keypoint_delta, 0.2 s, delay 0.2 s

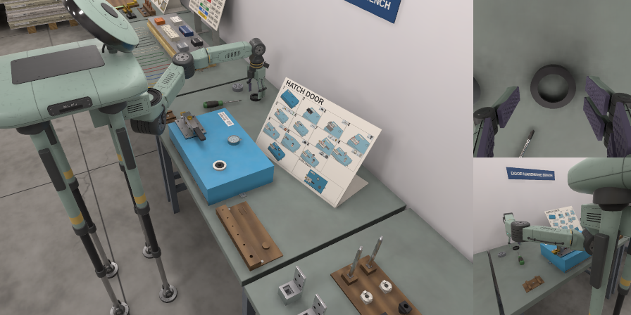R 96 1002 1628, 0 100 0, 67 0 -74, 75. Base. Camera 1042, 0 67 74, 100 0 0

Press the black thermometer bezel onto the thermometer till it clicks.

R502520500500501500500500500 B500500500
